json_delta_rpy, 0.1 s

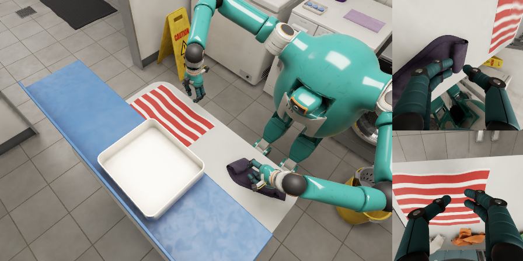R 393 -394 973, 0 0 -100, 1 100 0, 24, tips 0 -21 145, 12 20 147, -12 20 147. L 471 5 908, -15 -61 -78, -19 -75 63, 18, tips 0 18 145, 12 -17 147, -12 -17 147. Base. Camera 929 112 1809, -41 -37 -83, -69 72 2

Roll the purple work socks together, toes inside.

{"left": {"grip": 0.14}}
